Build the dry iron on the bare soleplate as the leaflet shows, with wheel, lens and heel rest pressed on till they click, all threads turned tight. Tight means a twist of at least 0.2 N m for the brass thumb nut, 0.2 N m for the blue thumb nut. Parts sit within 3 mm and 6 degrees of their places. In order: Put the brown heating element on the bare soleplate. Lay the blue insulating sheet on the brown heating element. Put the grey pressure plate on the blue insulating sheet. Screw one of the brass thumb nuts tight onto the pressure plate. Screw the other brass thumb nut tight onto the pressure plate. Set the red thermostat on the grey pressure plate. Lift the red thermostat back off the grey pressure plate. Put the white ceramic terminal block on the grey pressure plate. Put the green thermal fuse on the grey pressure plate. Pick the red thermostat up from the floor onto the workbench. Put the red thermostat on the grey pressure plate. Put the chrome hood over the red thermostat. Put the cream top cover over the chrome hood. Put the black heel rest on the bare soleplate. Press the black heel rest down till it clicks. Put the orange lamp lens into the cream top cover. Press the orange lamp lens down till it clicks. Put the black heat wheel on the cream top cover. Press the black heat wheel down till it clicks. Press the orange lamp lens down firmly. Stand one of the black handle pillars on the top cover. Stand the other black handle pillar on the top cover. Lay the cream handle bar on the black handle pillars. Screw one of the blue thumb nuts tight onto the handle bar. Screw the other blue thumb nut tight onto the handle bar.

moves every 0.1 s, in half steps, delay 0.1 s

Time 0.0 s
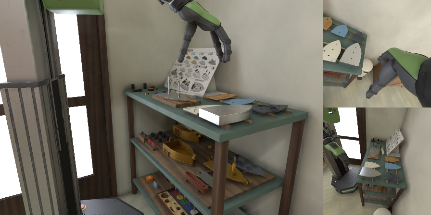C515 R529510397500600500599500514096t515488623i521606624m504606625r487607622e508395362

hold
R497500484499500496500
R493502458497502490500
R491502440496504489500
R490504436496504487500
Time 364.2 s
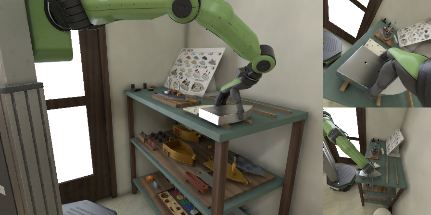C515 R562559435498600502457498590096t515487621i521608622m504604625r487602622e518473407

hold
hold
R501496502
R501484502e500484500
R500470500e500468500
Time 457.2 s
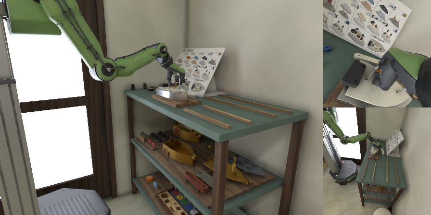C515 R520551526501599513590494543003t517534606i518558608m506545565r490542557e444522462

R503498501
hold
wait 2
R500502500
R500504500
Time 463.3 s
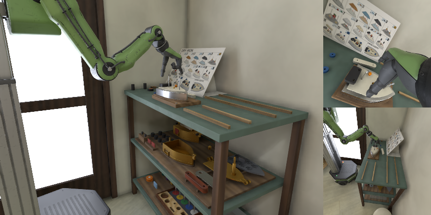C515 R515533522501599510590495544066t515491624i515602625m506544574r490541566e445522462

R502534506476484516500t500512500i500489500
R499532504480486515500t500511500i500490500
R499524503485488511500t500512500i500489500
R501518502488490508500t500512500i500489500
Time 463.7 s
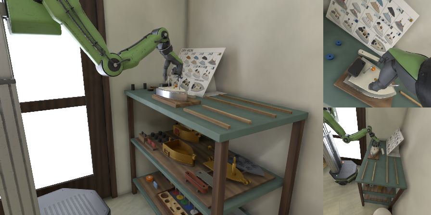C515 R515540522489599492583514553040t515509625i515584626m506544574r490541566e449518468

R501510502493494504500t500500499i500499500
Rt501515498i501486498m500500499r500500499
Rt500501500i500496500m500500501r500500501
R500500500500500500500t500503501
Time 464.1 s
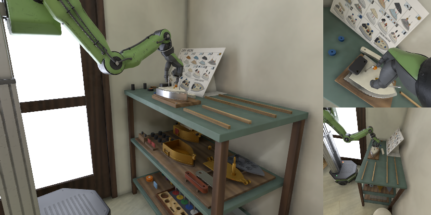C515 R515542522487599489582517555022t515521624i516572625m506544574r490541565e450517469

Rt500497501m500500501r500500501
hold
R502502499
R501506497
R501508497
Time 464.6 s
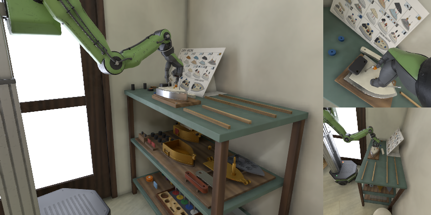C515 R515542522487599489582517555026t515518625i515575626m506544575r490540566e450517469

R499508498
R497510499
R497514497
R497520497
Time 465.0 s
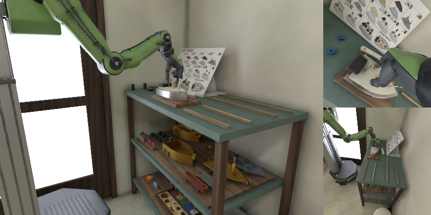C515 R515543522488599489582516555026t515518625i515575626m506544575r490540566e450517468

R496524495
R494530494
R493534492
Ri500501500
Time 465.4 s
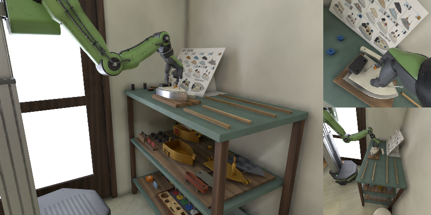C515 R515544522490599491582513556026t515518625i515575625m506544575r490540566e449518468

hold
hold
hold
R496526493
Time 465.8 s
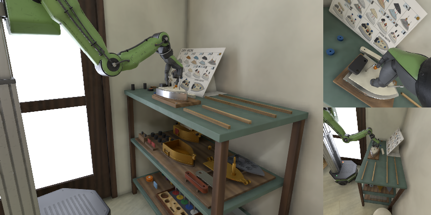C515 R515544522491599491582513556026t515518625i515575624m506544575r490540566e448518467

R496518495i500501502
R499512496
R499506498
R499502498
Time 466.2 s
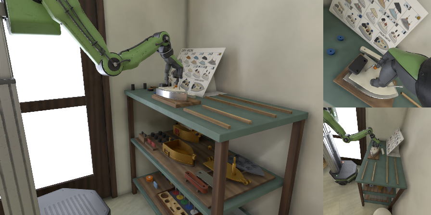C515 R515544522489599490582515555026t515518625i515575626m506544575r490540566e449518468

R500498500
R502494499
R503492501
R500492500
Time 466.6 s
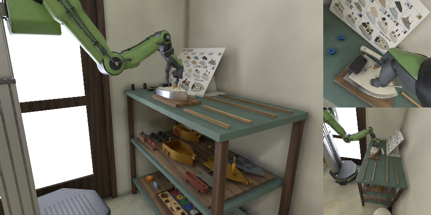C515 R515543522487599489582517555027t515518625i515576626m506544575r490540566e450517469

R498492501i500499499
R500488500
R500482500
R494476495
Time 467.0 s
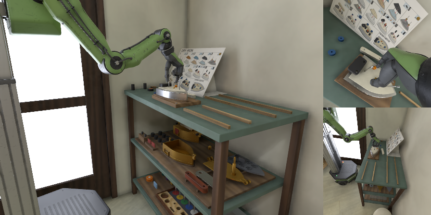C515 R515540522487599489582517555026t515518625i515575625m506544575r490540566e451516469

R487470492
R482468489
R482464489
R489460493
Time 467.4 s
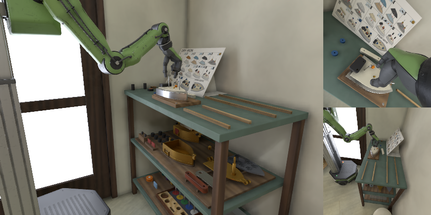C515 R512533520487599489582517555026t515518625i515575625m506544575r490540566e450516469

R497458499
R500472500
hold
hold
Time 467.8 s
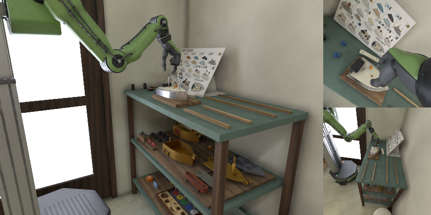C515 R511527519487599489582517555026t515518625i515575625m506544575r490540566e452515470

hold
R520474496505514496500t500497500i500503500
R539448490512526492500
R540444487512526492500
R528458489509518495500
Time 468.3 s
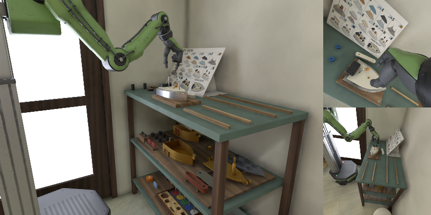C515 R516520518490599496588511546030t515516625i515577625m506544575r490540566e457512469

R515476495505510496500
hold
hold
hold
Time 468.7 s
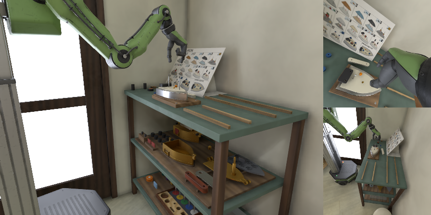C515 R519516518491600499591508540030t515515625i515578625m506544575r490540566e459511469

B500500503
B500500513
B500500528
R499500503 B500500543
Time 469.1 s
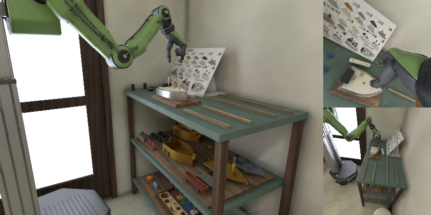C515 R517516523492600499589508544030t515515625i515578625m506544575r490540566e458511472

B500500555
R499500503500500500500 B500500564
R499500503 B500500570
B500500573
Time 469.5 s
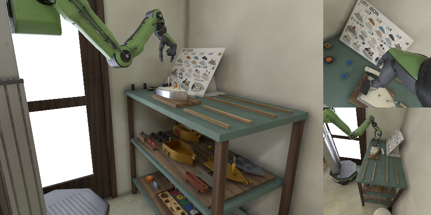C515 R504516550492600498580508560030t515515625i515578625m506544575r490540566e455511489

B500500574
B500500571
B500500566
B500500557
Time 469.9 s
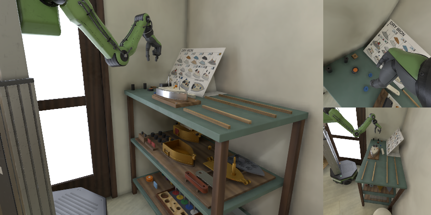C515 R482516576492600496565508575030t515515625i515578625m506544575r490540566e448511507

B500500546
B500500533
R501500497 B500500518
hold
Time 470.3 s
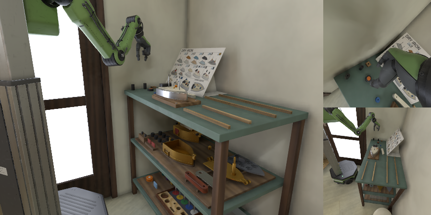C515 R470516588493600495557508582030t515515625i515578625m506544575r490540566e443511515

R501500497
hold
hold
hold
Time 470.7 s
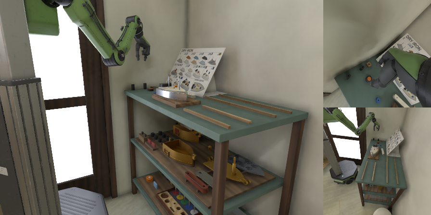C515 R470516587493600495557508582030t515515625i515578625m506544575r490540566e443511515

R510544499504506499500
R522588497508512499500
R527608493508514499500
R527604493510514499500
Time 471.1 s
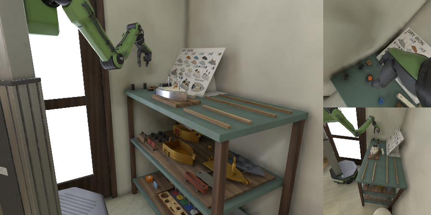C515 R473528587493600499562505578030t515515625i515578625m506544575r490540566e442515509

R524600490510512499500
R522592491508512499500
R520576491506510500500
R517556493506506500500
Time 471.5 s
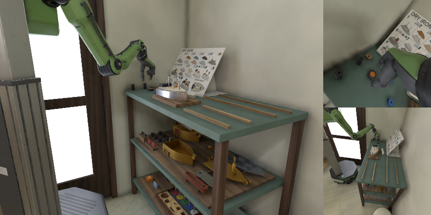C515 R479551585493600506569500572030t515515625i515578625m506544575r490540566e442522497

R509530495
R501508497502502499500
R500500500
hold
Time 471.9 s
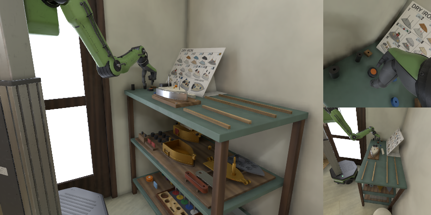C515 R480554585493599508570499571030t515515625i515578625m506544575r490540566e441523495

R503502501
R509510510
R514520519
R514522519
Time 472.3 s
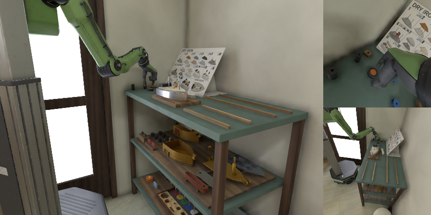C515 R482557587493599508570499571030t515515625i515578625m506544575r490540566e442522497

R511520513
R506520506
R503518501
R500516500500498500500
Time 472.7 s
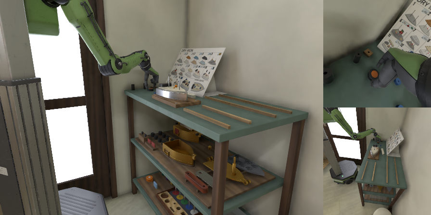C515 R483561589493599508570499571030t515515625i515578625m506544575r490540566e442521499

R500512500
R500510500
R500506500
R500504500
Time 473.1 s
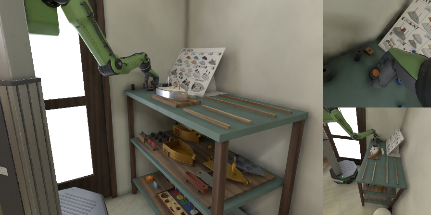C515 R483563589493599508569499572030t515515625i515578625m506544575r490540566e442521499

hold
hold
Rt500505500i500496500
Rt500506500i500495500
Rt500506500
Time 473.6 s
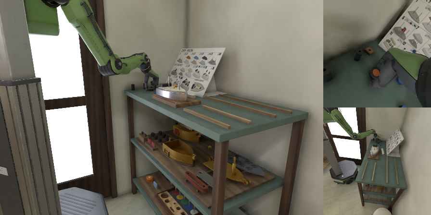C515 R483564589493599508569499572027t515517625i515576625m506544575r490540566e442521499

Rt500505500i500495500
Rt500501500i500495500
Rt500503499i500496499m500500499r500500499
Rt500508498i501493498m500500497r500500497
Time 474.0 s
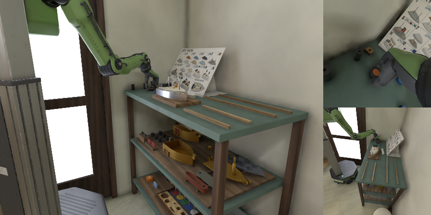C515 R483564589493599508570499572023t515521625i515573626m506544575r490540566e442521499

Rt501513497i501490498
Rm500500497r500500497
Rm500500497r500500497
Ri501489498m500500497
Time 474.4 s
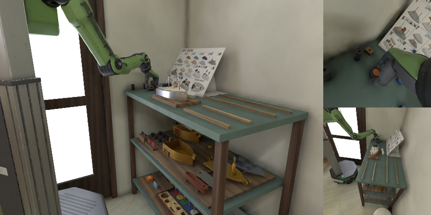C515 R483564589493599508570499572021t515522624i515573625m506544571r490541563e442521499

Rm500500497r500500497
hold
Rt500510498m500500497r500501497
hold
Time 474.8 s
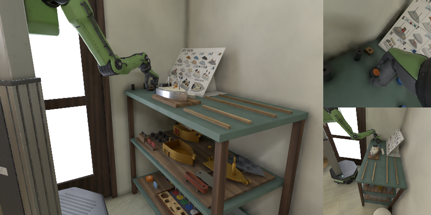C515 R483564589493599508570499572021t515523624i515573625m506544567r490541559e442521499

R500498500m500500497r500501497
R498498501
Rm500501497r500501498
hold
